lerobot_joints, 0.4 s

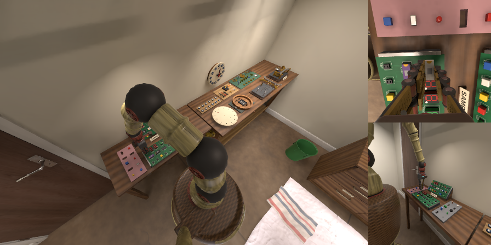R joints -15 14 42 96 1 27 -75, 513 127 84, 0 1 -100, 100 -1 0, 16. Torso joints 276. Base. Camera 34 147 959, 45 -38 -81, -64 -77 0
{"j1.pos": -14.5, "j2.pos": 14.5, "j3.pos": 42.3, "j4.pos": 95.8, "j5.pos": 0.7, "j6.pos": 26.9, "j7.pos": -75.4, "grip.pos": 12, "t1.pos": 276.3, "forward.pos": 0.0, "left.pos": 0.0, "turn_left.pos": 0.0}

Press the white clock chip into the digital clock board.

{"j1.pos": -5.0, "j2.pos": 9.2, "j3.pos": 44.9, "j4.pos": 102.8, "j5.pos": -0.3, "j6.pos": 23.0, "j7.pos": -83.9, "grip.pos": 7, "t1.pos": 276.3, "forward.pos": 0.0, "left.pos": -0.2, "turn_left.pos": 0.0}
